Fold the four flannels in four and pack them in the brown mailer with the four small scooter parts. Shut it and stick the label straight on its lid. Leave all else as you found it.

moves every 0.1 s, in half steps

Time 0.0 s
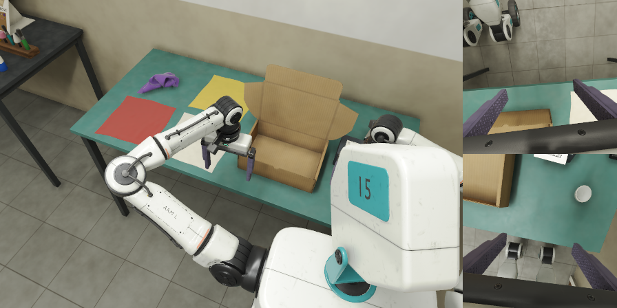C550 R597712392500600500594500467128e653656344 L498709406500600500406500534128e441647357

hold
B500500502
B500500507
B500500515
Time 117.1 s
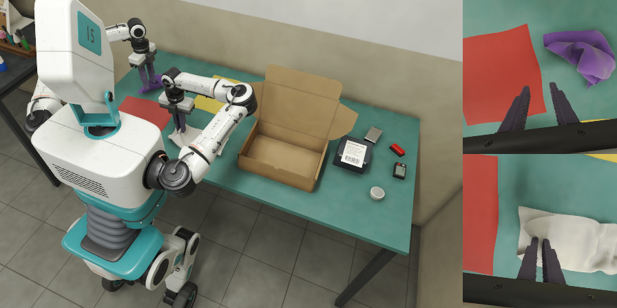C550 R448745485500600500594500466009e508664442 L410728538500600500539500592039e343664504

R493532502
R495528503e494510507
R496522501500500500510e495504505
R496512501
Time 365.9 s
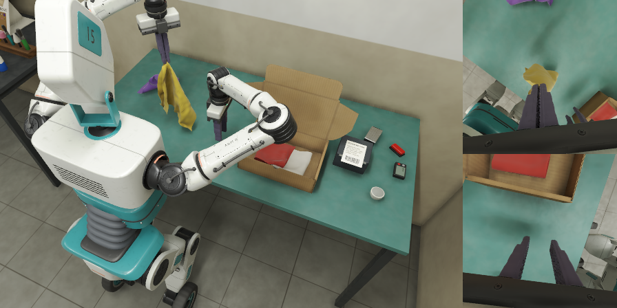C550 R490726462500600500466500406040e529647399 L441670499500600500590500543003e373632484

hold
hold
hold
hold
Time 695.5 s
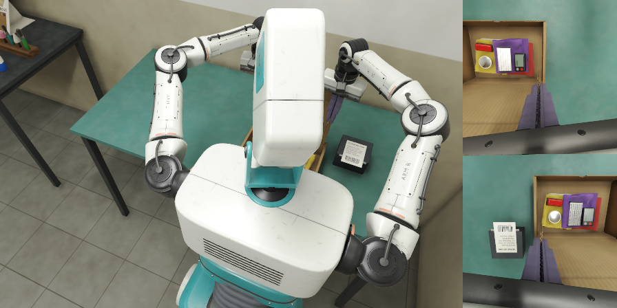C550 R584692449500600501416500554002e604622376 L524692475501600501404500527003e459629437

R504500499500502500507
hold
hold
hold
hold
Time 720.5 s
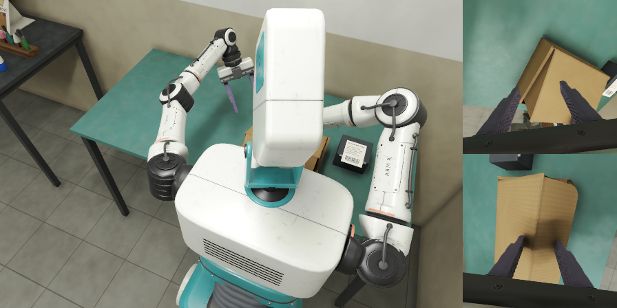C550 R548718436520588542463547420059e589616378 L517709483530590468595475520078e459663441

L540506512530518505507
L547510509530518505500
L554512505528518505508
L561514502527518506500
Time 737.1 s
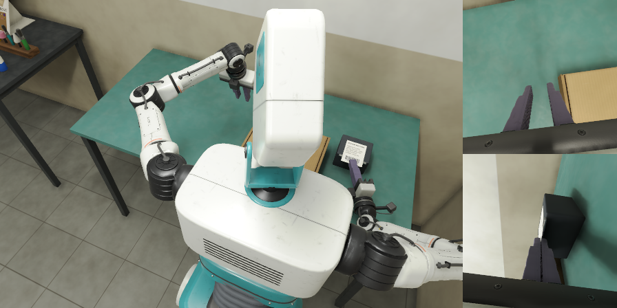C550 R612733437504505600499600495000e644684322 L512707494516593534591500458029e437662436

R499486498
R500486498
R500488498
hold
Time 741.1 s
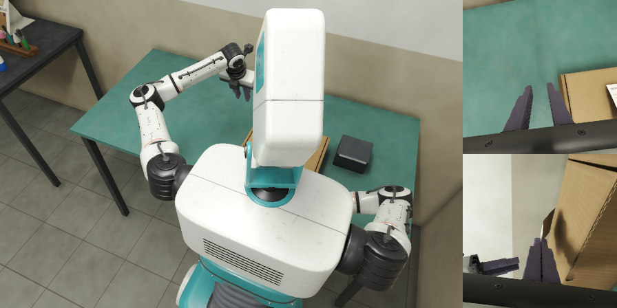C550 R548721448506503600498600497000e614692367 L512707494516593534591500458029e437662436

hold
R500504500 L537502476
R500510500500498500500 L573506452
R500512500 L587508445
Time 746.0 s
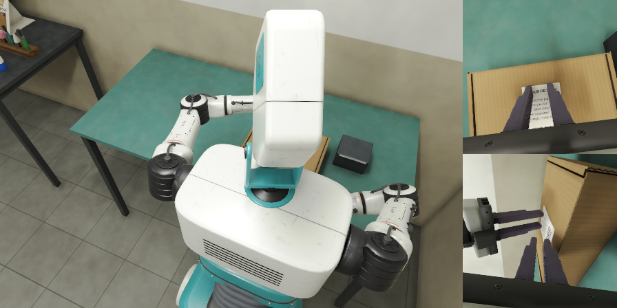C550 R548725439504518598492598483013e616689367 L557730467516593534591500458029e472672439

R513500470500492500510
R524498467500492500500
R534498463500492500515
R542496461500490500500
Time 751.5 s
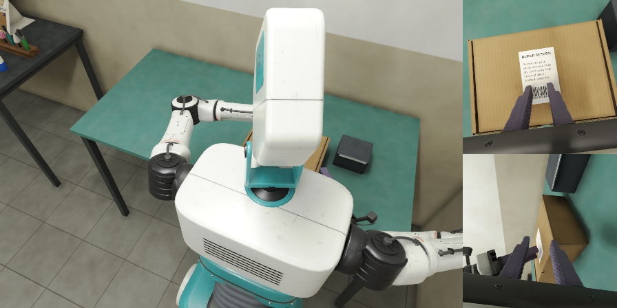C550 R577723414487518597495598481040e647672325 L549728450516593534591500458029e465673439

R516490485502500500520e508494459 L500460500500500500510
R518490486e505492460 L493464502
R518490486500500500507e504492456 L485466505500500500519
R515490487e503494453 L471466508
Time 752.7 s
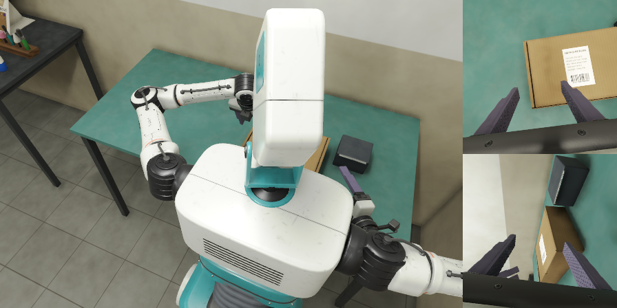C550 R588716405487518597495598481094e647666299 L519706457516593534591500458083e435663436

R516490485500500500506 L421478522500500500508
R518490486 L423480521
R518490486500500500507 L429480520500498502509
R517492488 L438484518
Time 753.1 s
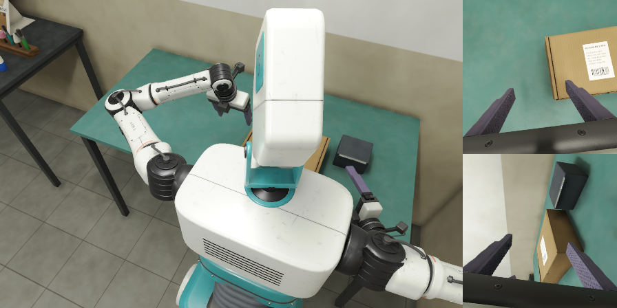C550 R592714402487518597495598481107e646662291 L502702461516593534591500458100e420660428

R517492488500500500506 L446486518500500500510
R516490485 L455488516500500500500
R516490485502500500507 L464488514500500500510
R515490487 L470490515
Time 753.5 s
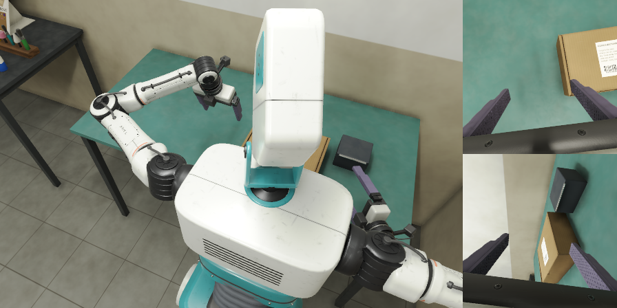C550 R596712399487518598495598481120e643659283 L492699465516593534591499458120e412659422

R515492487 L472492514
R510494492 L484496508
hold
hold
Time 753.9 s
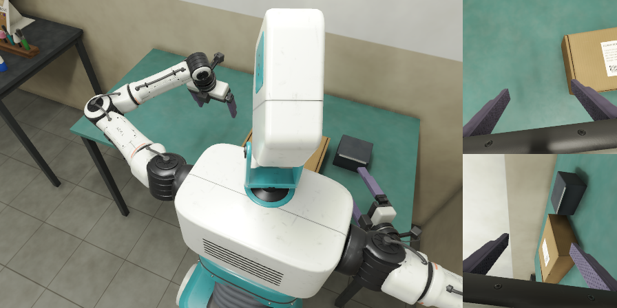C550 R598711397487518598495598482120e642657279 L488698467516593534591499458120e409658420

hold
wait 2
R498500500
R499500498
hold
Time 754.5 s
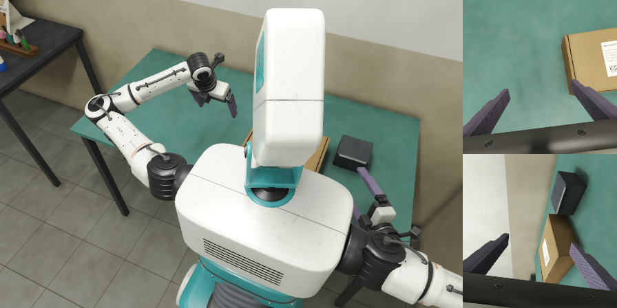C550 R598711397487518598495598482120e642657279 L488698467516593534591500458120e410658420

hold
hold
hold
hold
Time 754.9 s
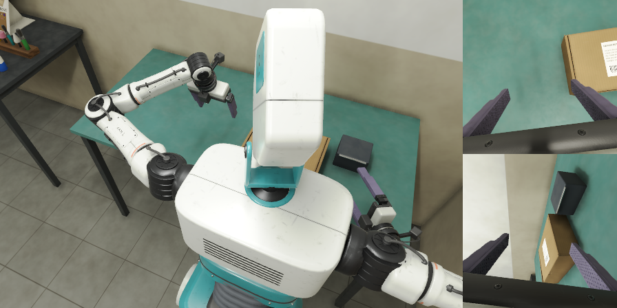C550 R598711397487518598495598482120e642657279 L488698467516593534591500458120e410658420

hold
hold
hold
hold
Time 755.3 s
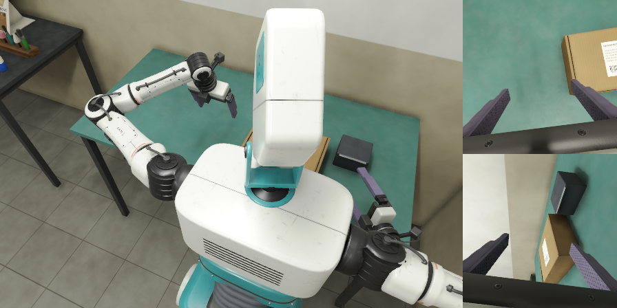C550 R598711397487518598495598482120e642657279 L488698467516593534591500458120e410658420

done
